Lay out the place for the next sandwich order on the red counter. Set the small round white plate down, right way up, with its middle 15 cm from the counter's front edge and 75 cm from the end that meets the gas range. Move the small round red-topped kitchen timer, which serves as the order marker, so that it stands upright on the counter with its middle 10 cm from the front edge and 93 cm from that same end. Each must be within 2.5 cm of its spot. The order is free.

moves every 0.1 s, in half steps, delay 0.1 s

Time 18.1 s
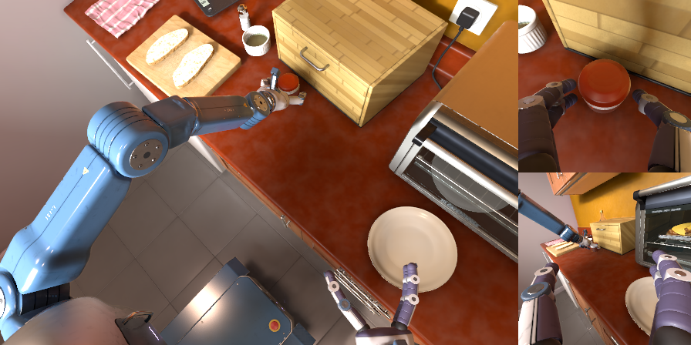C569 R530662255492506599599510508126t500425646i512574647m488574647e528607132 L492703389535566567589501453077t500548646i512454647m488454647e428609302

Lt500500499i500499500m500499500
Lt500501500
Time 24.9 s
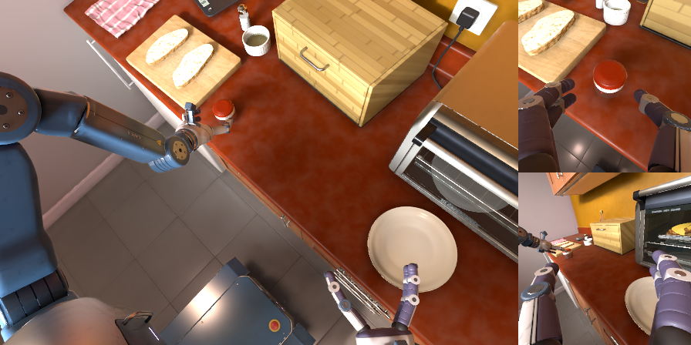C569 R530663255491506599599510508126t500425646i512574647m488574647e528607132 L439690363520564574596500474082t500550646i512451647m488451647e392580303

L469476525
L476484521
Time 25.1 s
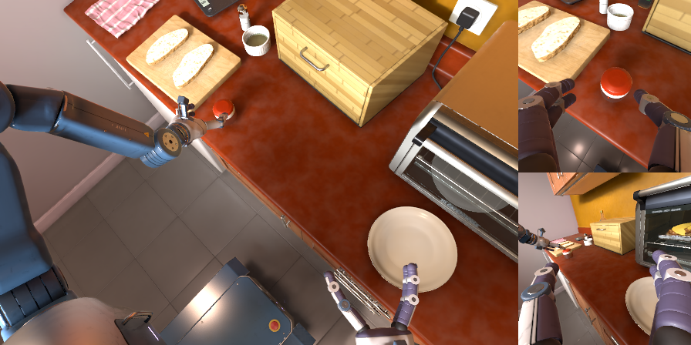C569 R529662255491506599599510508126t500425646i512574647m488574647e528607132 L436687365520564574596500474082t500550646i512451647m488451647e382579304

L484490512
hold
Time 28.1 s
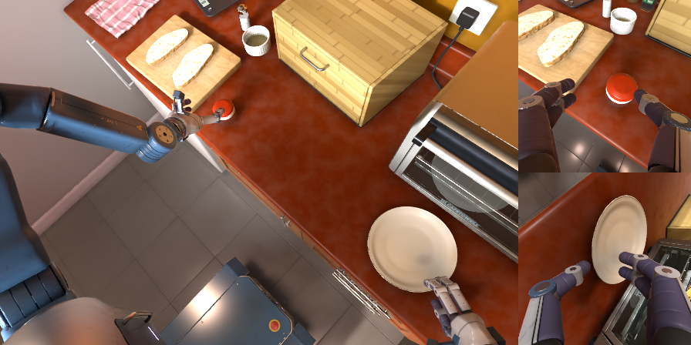C569 R567695247485574565485433573039t500471645i512528646m488528646e530594165 L434685367520564574597500474082t500550646i512451647m488451647e375581306

R499496490
R498494489
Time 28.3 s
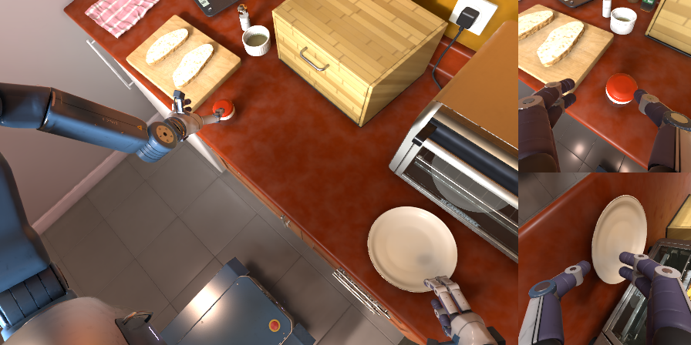C569 R567695247485574565485433573039t500471645i512528646m488528646e530594165 L434686367520564574597500474082t500550646i512451647m488451647e375581306

hold
hold
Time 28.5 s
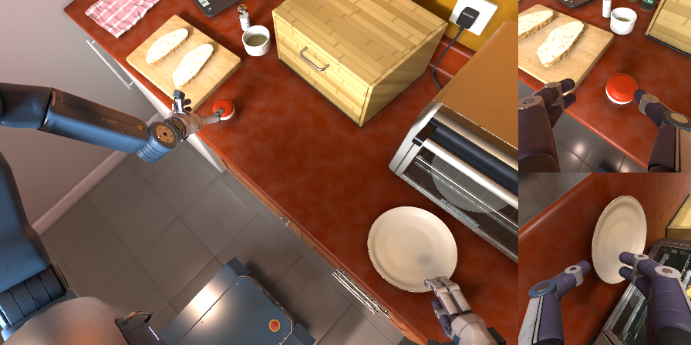C569 R567694247485574565485433573039t500471645i512528646m488528646e530594164 L434686367520564574597500474082t500550646i512451647m488451647e375581306

hold
R499516498t500505500i500495500m500495500
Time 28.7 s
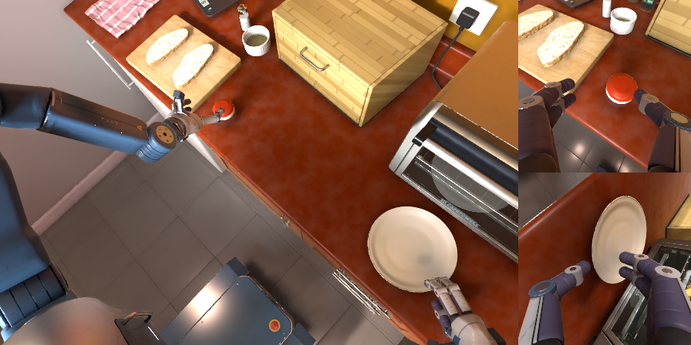C569 R567694247485574565485433573039t500471645i512528646m488528646e530594164 L434686367520564574597500474082t500550646i512451647m488451647e375581306

R497532505
R495534510
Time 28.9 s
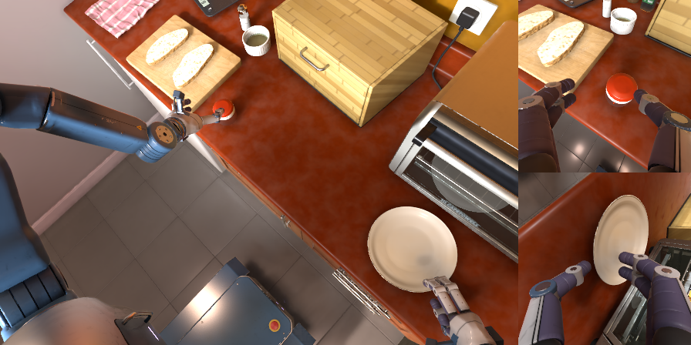C569 R567698248485574565485433573033t500475645i512525646m488525646e531595168 L434685367520564574597500474082t500550646i512451647m488451647e375581306

R495528510t500505500i500495500m500495500
R497520508t500505500i500495500m500495500
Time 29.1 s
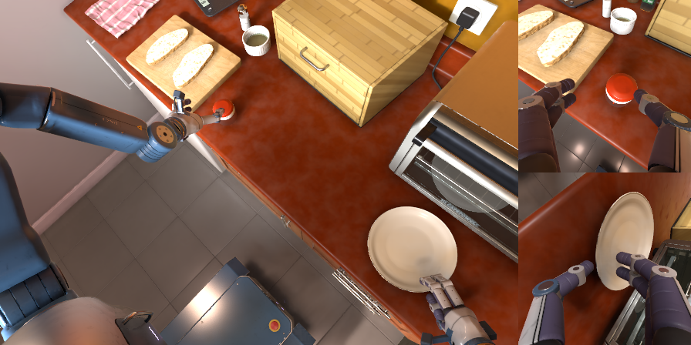C569 R567702250485574565485433573029t500477645i512523646m488523646e531597172 L434686367520564574597500474082t500550646i512451647m488451647e375581306

R497512505
R496506501t500505500i500495500m500495500
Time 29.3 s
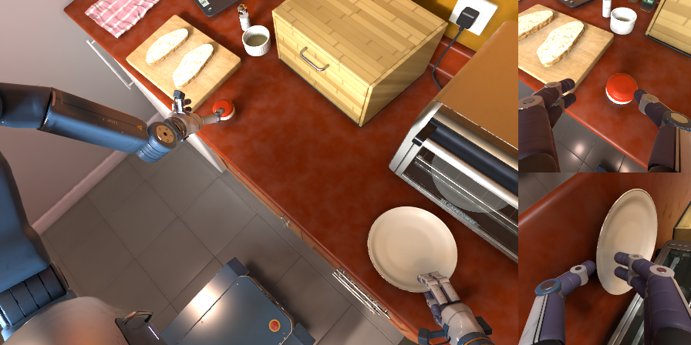C569 R566703251485574565485433573022t500481645i512520646m488520646e531598174 L434686367520564574597500474082t500550646i512451647m488451647e375581306

R497506500t500504500i500495500m500495500
R499506498t500503501
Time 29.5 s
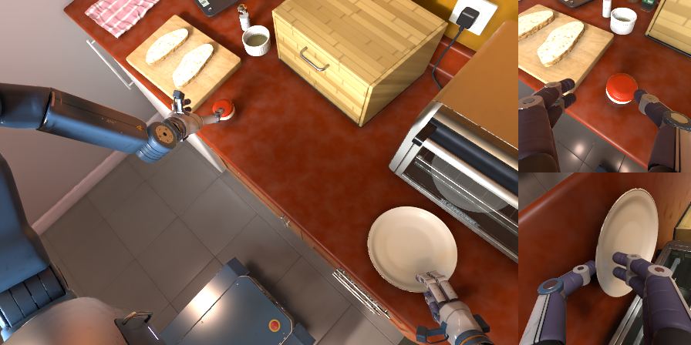C569 R566704252485574565485433573016t500484645i512517646m488517646e531598175 L434685367520564574597500474082t500550646i512451647m488451647e375581306

R499506496t500503501i500495500m500495500
R499504493t500502501i500495500m500495500
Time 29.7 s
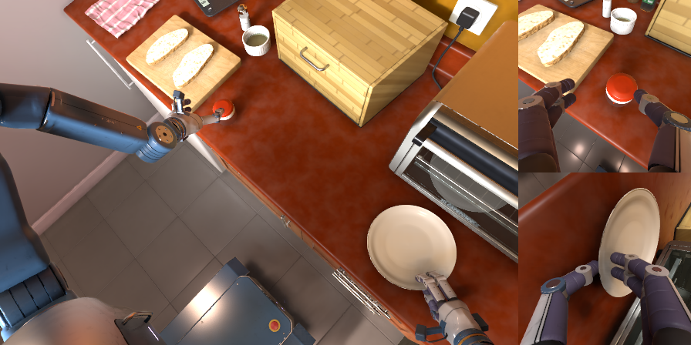C569 R566705252485574565485433573010t500488644i512515646m488515646e531598176 L434686367520564574597500474082t500550646i512451647m488451647e375581306

R501504492t500502501m500495500
R501504492t500503501i500495500m500495500
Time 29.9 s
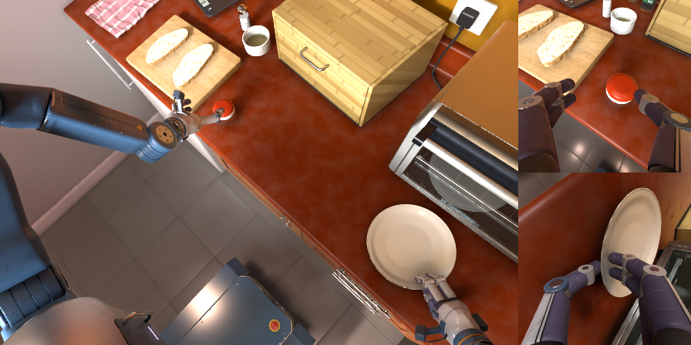C569 R566705252485574565485433573004t500490644i512512646m488512647e532599176 L434686367520564574597500474082t500550646i512451647m488451647e375581306

Rt500502501i500495500m500495500
R499502493t500501500i500497499m500496499
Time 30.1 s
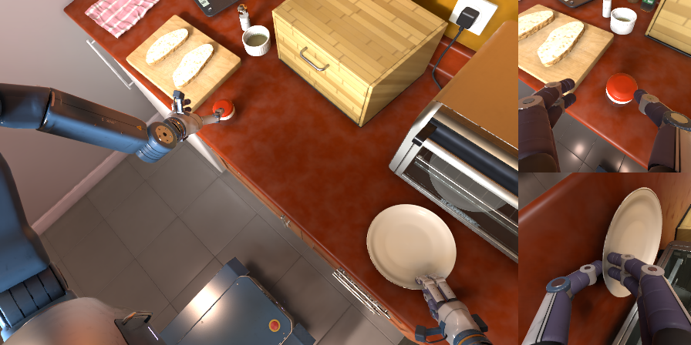C569 R566705252485574565485433573002t500492645i512511647m488511647e532599175 L434685367520564574597500474082t500550646i512451647m488451647e375581306

Rt500511494i500489495m500488495
Rt500520487i500481490m500481490
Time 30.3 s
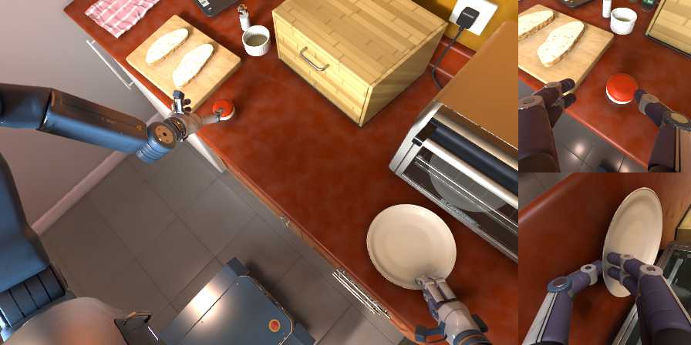C569 R566705252485574565485433573001t500493645i512511647m488511647e532599175 L434686367520564574597500474082t500550646i512451647m488451647e375581306

Rt500523485i500479489m500479489
Rt500523486i500479490m500478489
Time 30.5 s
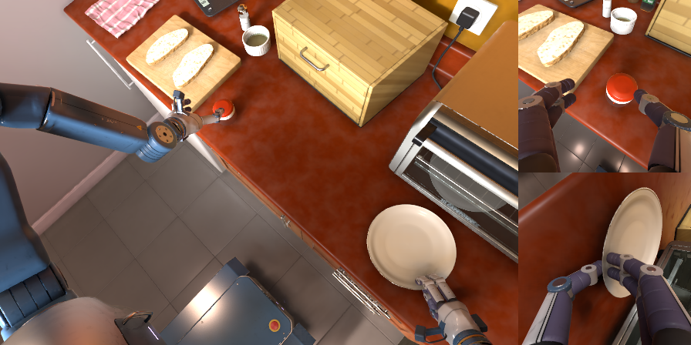C569 R566705252486574566485433572000t500494644i512510646m488510646e532599175 L434686367520564574597500474082t500550646i512451647m488451647e375581306

R501502492499500498500
hold
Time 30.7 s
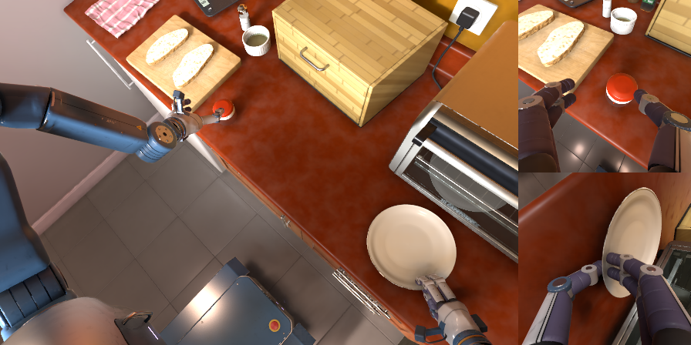C569 R566705252486574566484433572000t500494644i512510646m488510646e532599175 L434686367520564574597500474082t500550646i512451647m488451647e375581306

hold
R500496494504502502500
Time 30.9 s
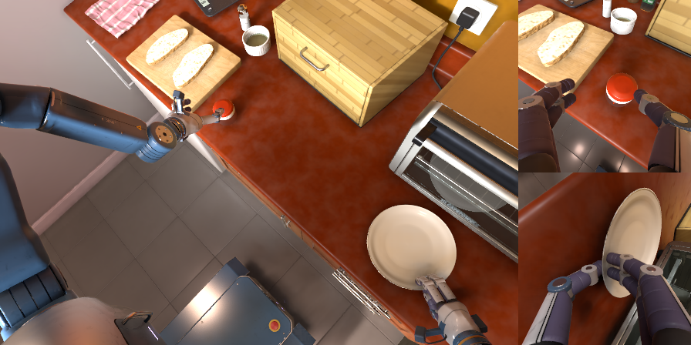C569 R566705252486574566484433572000t500494644i512510646m488510646e532599175 L434686367520564574597500474082t500550646i512451647m488451647e375581306

R499490493514502504500
R501482492520502504500
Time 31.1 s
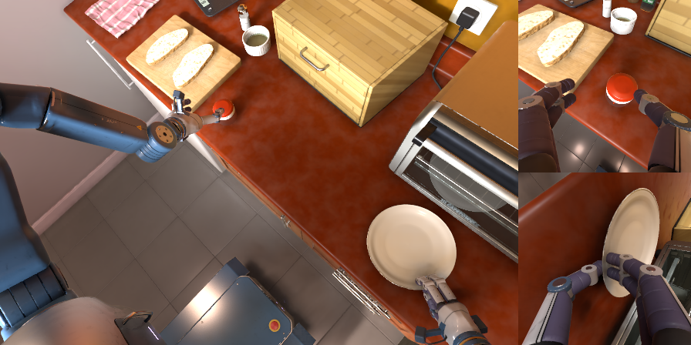C569 R566705252485571568485430570000t500494644i512509646m488509646e532600175 L434686367520564574597500474082t500550646i512451647m488451647e375581306

R501476492522500504500
R501470492527500506500
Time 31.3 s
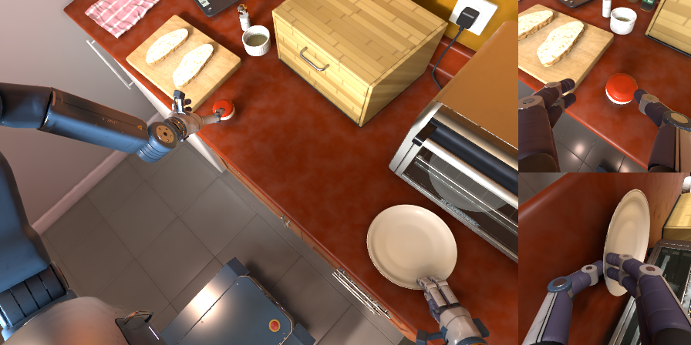C569 R566702252483563576487423562000t500494643i512509646m488509646e533601170 L434686367520564574597500474082t500550646i512451647m488451647e375581306

R499466493529502506500
R499462493531502505500
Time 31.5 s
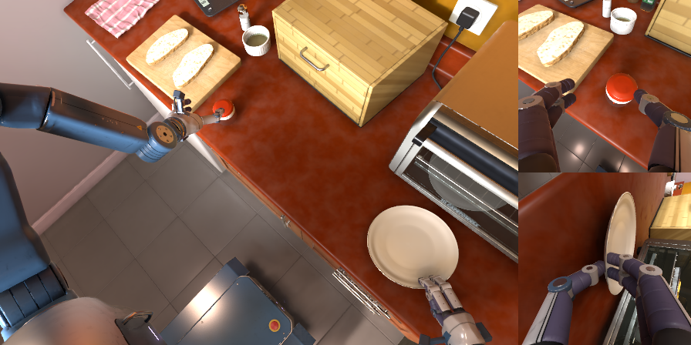C569 R566700252482557580489418556000t500495643i512509646m488509646e534602169 L434686367520564574597500474082t500550646i512451647m488451647e375581306

R501460492532500506500
R501460492531500508500t500520488i500478488m500478488
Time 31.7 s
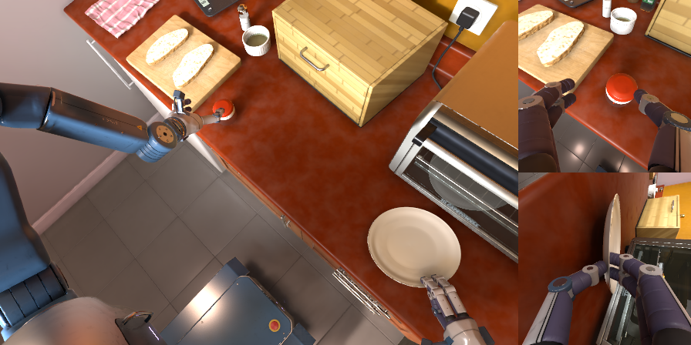C569 R566695252481546587490411545000t500496642i512510647m488509647e534604166 L434686367520564574597500474082t500550646i512451647m488451647e375581306

R499460493529502506500
R499460493529502506500t500518490
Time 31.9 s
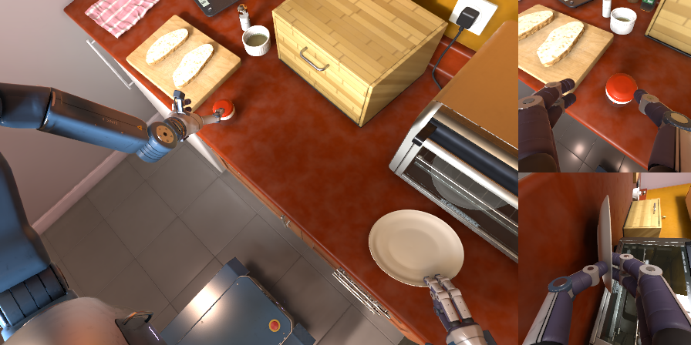C569 R566690252480533592493406533000t500497642i512510647m488510647e535606163 L434686367520564574597500474082t500550646i512451647m488451647e375581306

R499464493528500505500
R498468494525500504500i500477487m500476486
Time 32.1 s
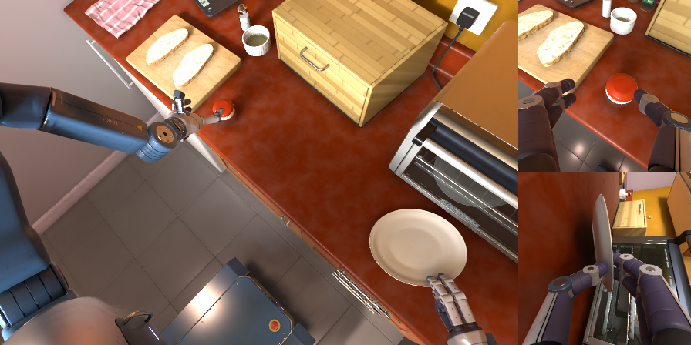C569 R566686252479523595495403522000t500497641i512510647m488510647e536608163 L434686367520564574597500474082t500550646i512451647m488451647e375581306

R498472494520502504500
R498482494510502502500
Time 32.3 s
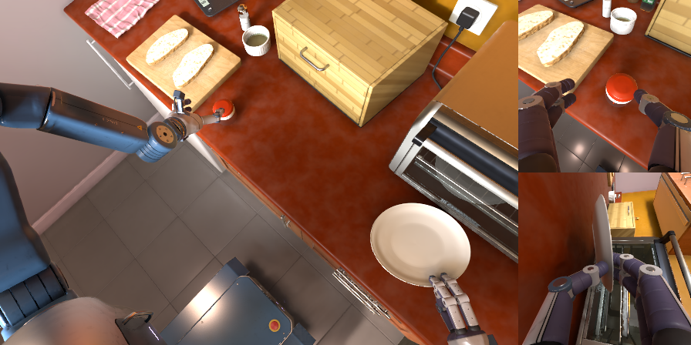C569 R566684252479517596496401516000t500497641i512510647m488510647e536608163 L434686367520564574597500474082t500550646i512451647m488451647e375581306

hold
Rt500517491i500476487
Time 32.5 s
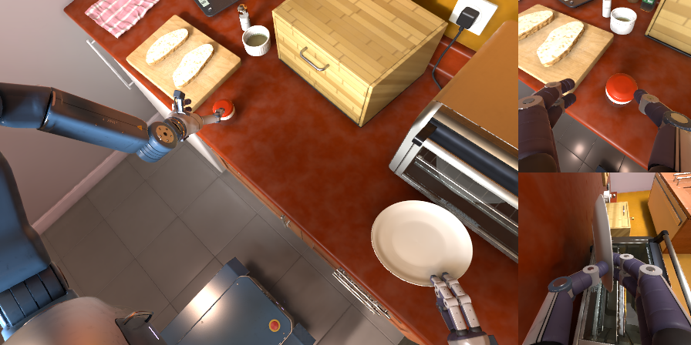C569 R566683252479514597497401514000t500497641i512510647m488510647e536609163 L434686367520564574597500474082t500550646i512451647m488451647e375581306

hold
R499496496501500502500
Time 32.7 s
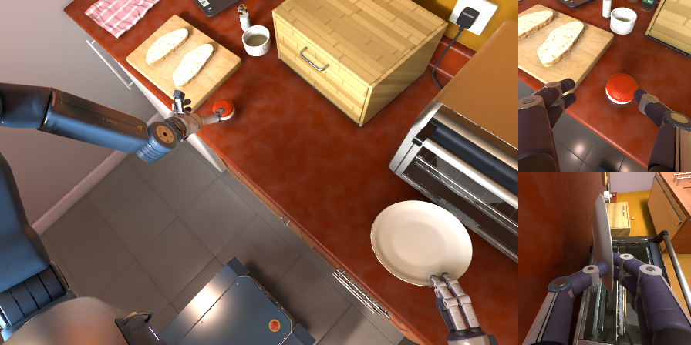C569 R566683252479514597497401514000t500497642i512510647m488510647e536609163 L434686367520564574597500474082t500550646i512451647m488451647e375581306

R487496509501498502500
R471496525500496500500t500516492m500475486
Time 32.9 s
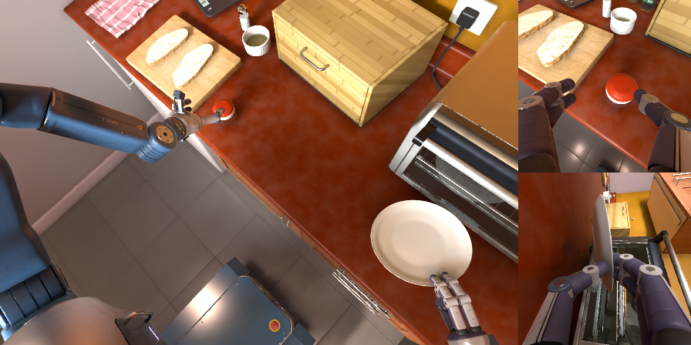C569 R565683254478514597497401513000t500497642i512510647m488510647e536608165 L435685367520564574597500474082t500550646i512451647m488451647e375581306

R458496543499492498500
R450496555500490500500
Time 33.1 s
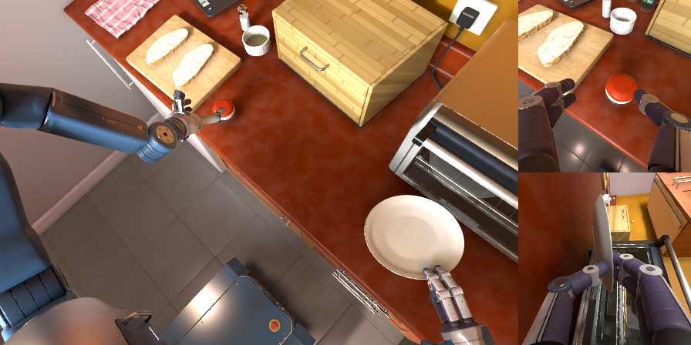C569 R561683259476515596496401514000t500497642i512510647m488510647e535607170 L434685367520564574597500474082t500550646i512451647m488451647e375581306

R439496567500488500500
R433496575500486500500
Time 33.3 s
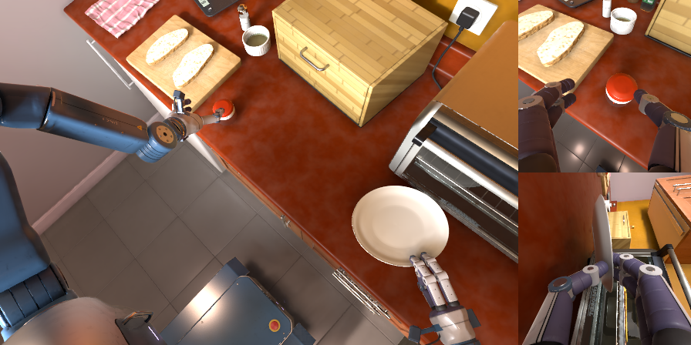C569 R554683267471515595496401514000t500497642i512510647m488510647e534605178 L434686367520564574597500474082t500550646i512451647m488451647e375581306

R434496576500486500500
R431496576502486499500
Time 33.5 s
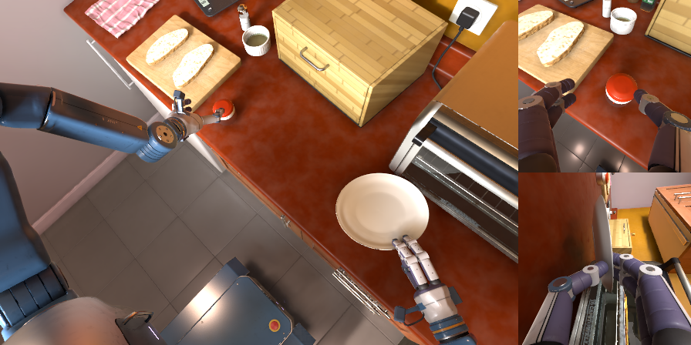C569 R547683275466515593495401514000t500497642i512510647m488510647e531604188 L434686367520564574597500474082t500550646i512451647m488451647e375581306

R430496578503486500500
R434496576503486500500t500515493i500475486m500475485
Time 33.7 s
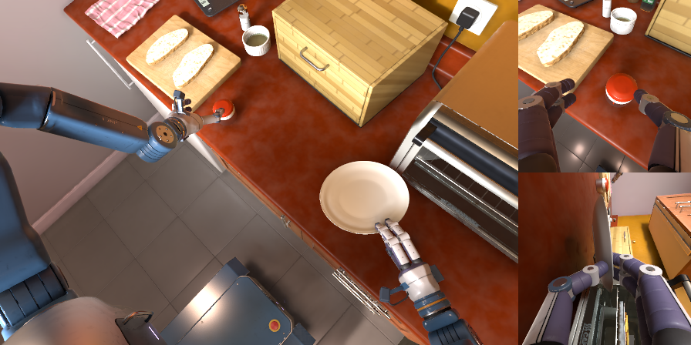C569 R540682284461515591494401514000t500497642i512510647m488510647e527604198 L434686367520564574597500474082t500550646i512451647m488451647e375581306

R434496579501486502500
R434494579501486502500
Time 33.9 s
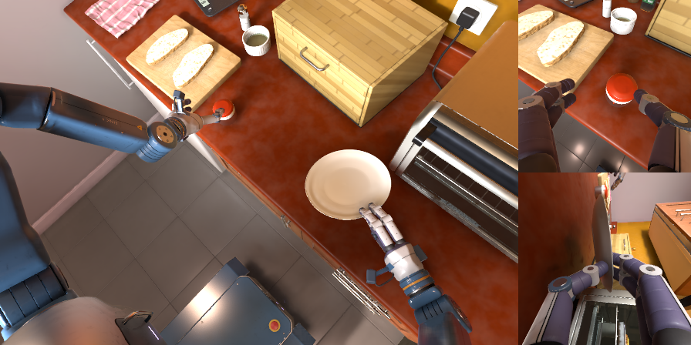C569 R532682294455515588494401514000t500497642i512510647m488510647e522605208 L434686367520564574597500474082t500550646i512451647m488451647e375581306

R433496578503486500500
R431496579503486500500
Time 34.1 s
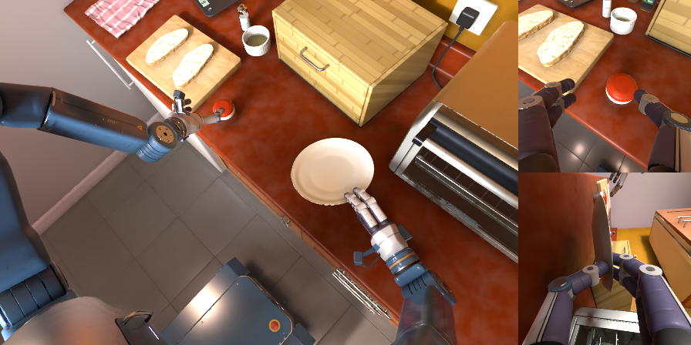C569 R525683303450515586493401513000t500497642i512510647m488510647e516607216 L434686367520564574597500474082t500550646i512451647m488451647e375581306

R432496578503486500500
R434496579503486500500
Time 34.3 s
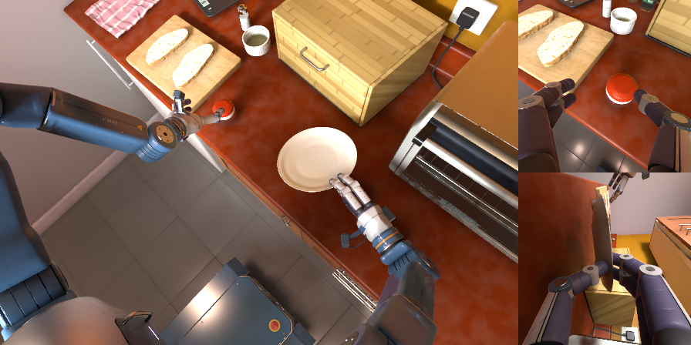C569 R518683312446515583492401512000t500497642i512510647m488510647e511610222 L434686367520564574597500474082t500550646i512451647m488451647e375581306

R434500579501488502500
R432504578501488502500
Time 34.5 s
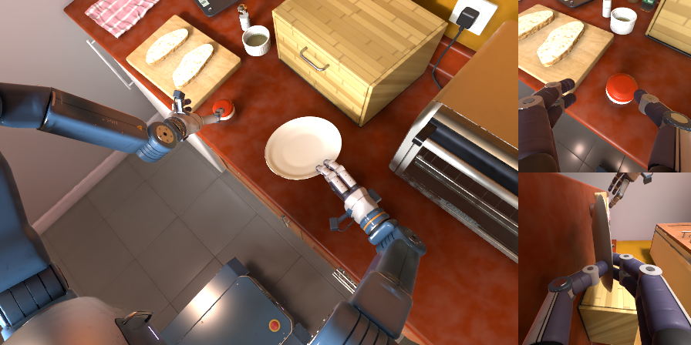C569 R511683321441515580492401512000t500497642i512510647m488510647e506614228 L434686367520564574597500474082t500550646i512451647m488451647e375581306

R439516567496488495500
R448530550488492489500t500514493i500475485m500474484
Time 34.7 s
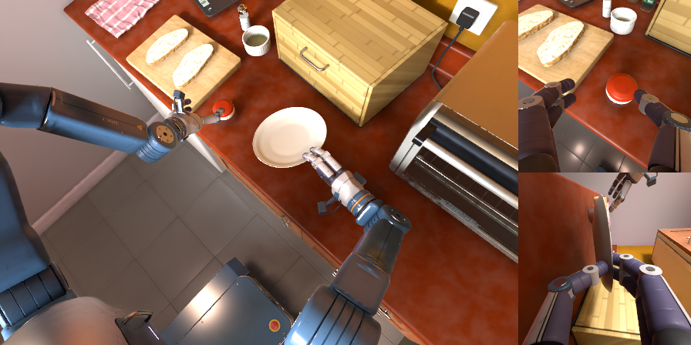C569 R505685327438515577491401512000t500497642i512510647m488510647e504617230 L434686367520564574597500474082t500550646i512451647m488451647e375581306

R467538526481496485500
R484538506476500479500
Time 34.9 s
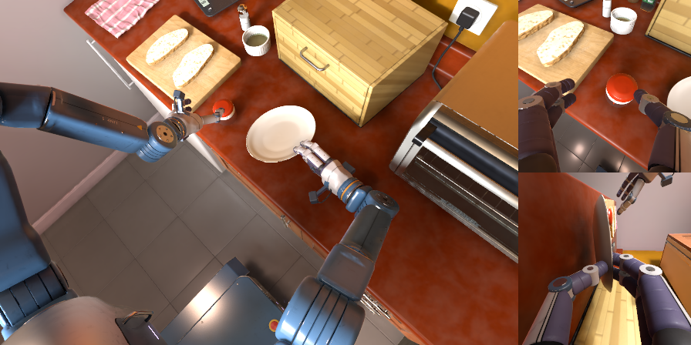C569 R500691333437526573484403520000t500496642i512510647m488510647e499623234 L434686367520564574597500474082t500550646i512451647m488451647e375581306

R495530494475500477500
R495522494473500476500
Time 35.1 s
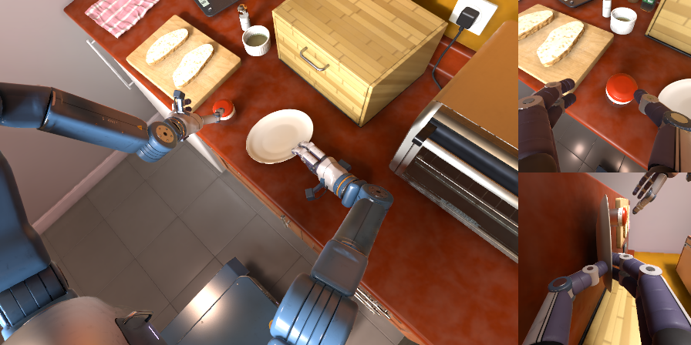C569 R500695333440539570475408530000t500496642i512509647m488509646e498622235 L434686367520564574597500474082t500550646i512451647m488451647e375581306

R492518497473500476500
R490516495473500478500
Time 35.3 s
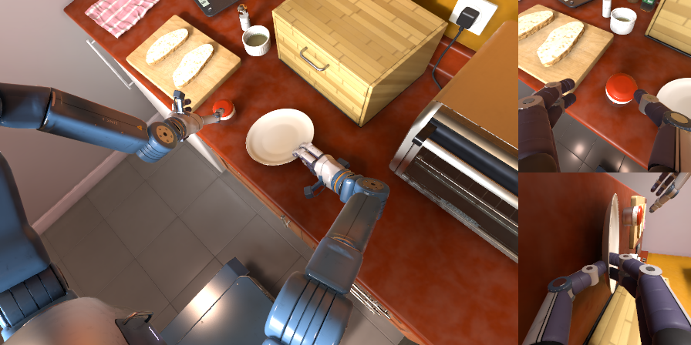C569 R500698334444551565467414539000t500495643i512509646m488508646e496620236 L434686367520564574597500474082t500550646i512451647m488451647e375581306

R489516494474500480500t500517492i500477487m500477486
R488514492477500480500
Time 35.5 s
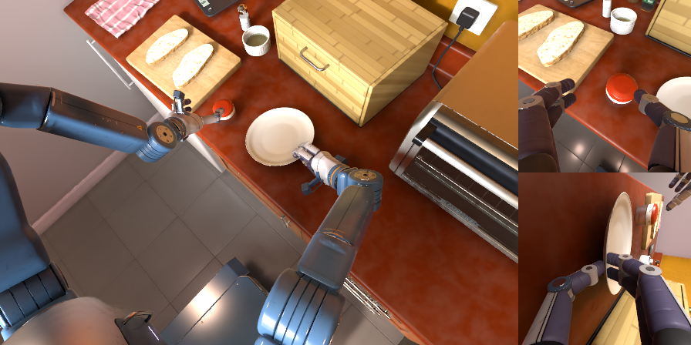C569 R500701334448562560460421547000t500494644i512508646m488508646e494619237 L434686367520564574597500474082t500550646i512451647m488451647e375581306

R488512489480500483500
R487508488481500485500t500520490i500479488m500479488
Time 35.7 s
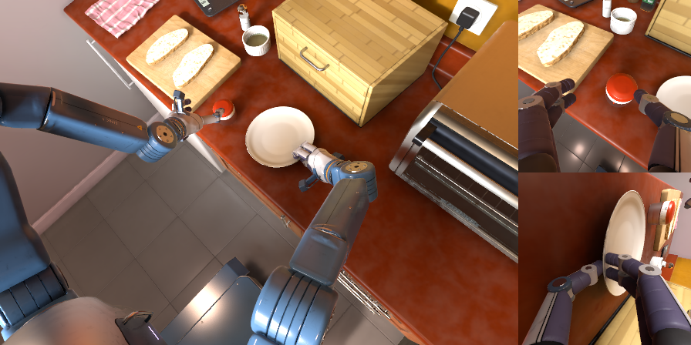C569 R500702334452568556456427552000t500493644i512507645m488507645e492619237 L434686367520564574597500474082t500550646i512451647m488451647e375581306

R485510486484500488500
R484508485486500491500
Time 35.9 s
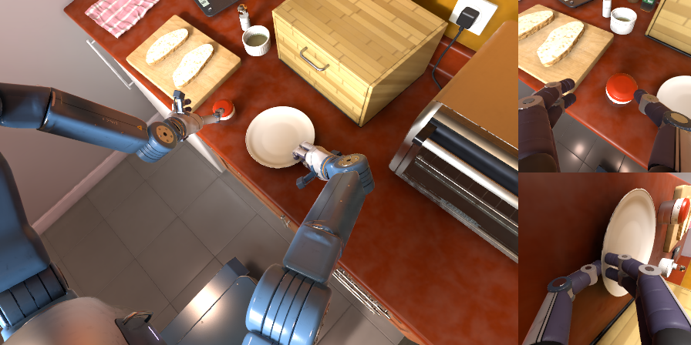C569 R500704335457575550452434557000t500492645i512507645m488507645e490619239 L434686367520564574597500474082t500550646i512451647m488451647e375581306

R486508483490498495500t500522488i500480489
hold
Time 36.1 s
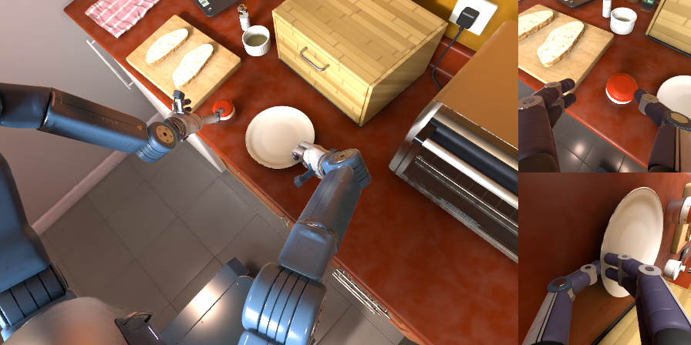C569 R500704335459578548450437559000t500491646i512507645m488507645e489620239 L434686367520564574597500474082t500550646i512451647m488451647e375581306

R487504479496500501500
R486504478
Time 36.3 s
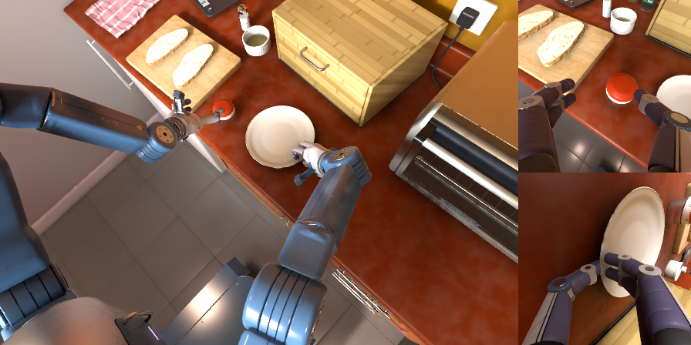C569 R500704335459578548450437559000t500491646i512507645m488507645e489620239 L434686367520564574597500474082t500550646i512451647m488451647e375581306

hold
Rt500518490i500485492m500484492
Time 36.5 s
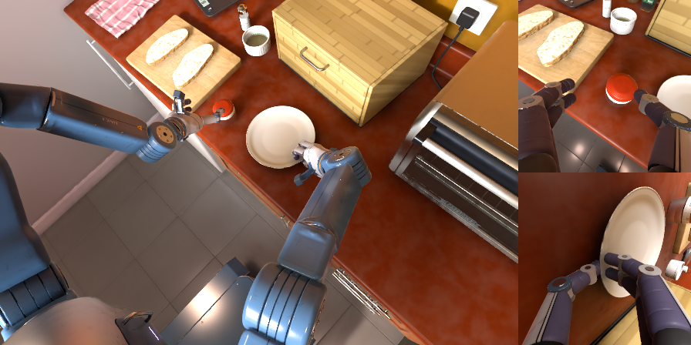C569 R501704335459578548450437560000t500491646i512507645m488507645e489620239 L434686367520564574597500474082t500550646i512451647m488451647e375581306

R484506479t500506498i500495498m500495498
Rt500499500i500501500m500501500
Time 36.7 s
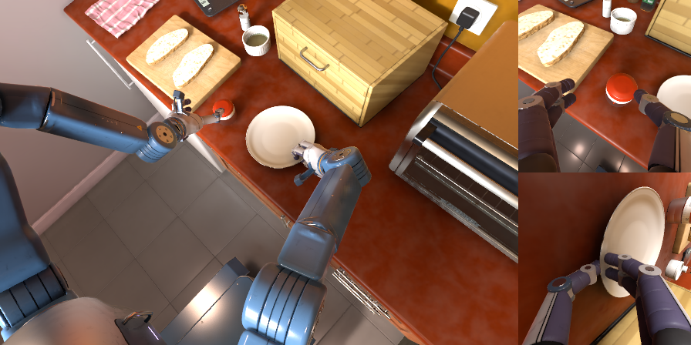C569 R500704335460578548450437560000t500491646i512507645m488507645e489620239 L434686367520564574597500474082t500550646i512451647m488451647e375581306

Rt500497500i500503500m500503500
Rt500495500i500505500m500505500
Rt500481499i500518500m500518500
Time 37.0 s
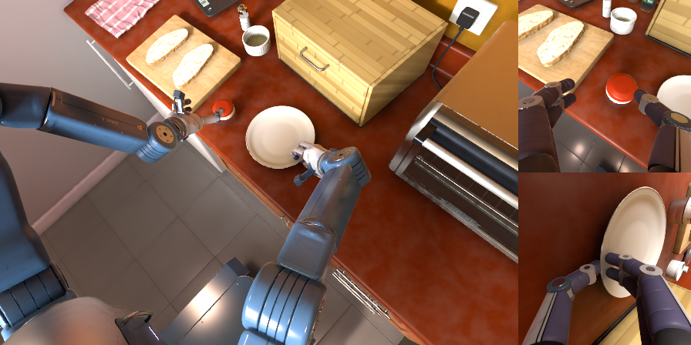C569 R500705334460578547450438560002t500490646i512509646m488509646e489620239 L434686367520564574597500474082t500550646i512451647m488451647e375581306

Rt500476500i500519501m500518501
R486504481t500474500i500514501m500514501
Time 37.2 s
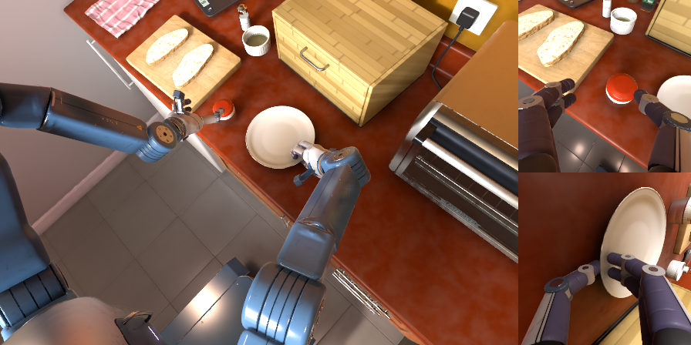C569 R500704334460578547450438560009t500487645i512514646m488514646e489619239 L434686367520564574597500474082t500550646i512451647m488451647e375581306

Rt500476500
Rt500478501
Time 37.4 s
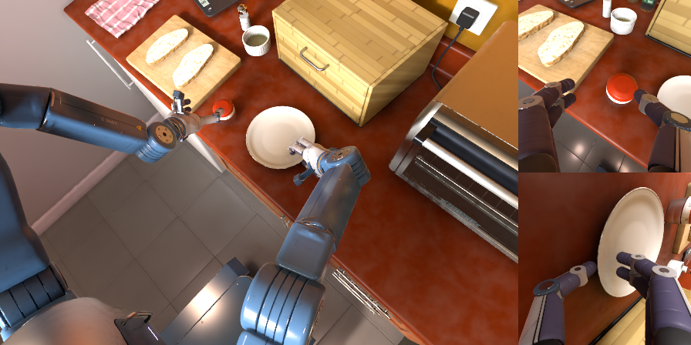C569 R500703335460578548450438560032t500477642i512527647m488526646e489619239 L434685367520564574597500474082t500550646i512451647m488451647e375581306

Rt500479502
R492512475t500480504
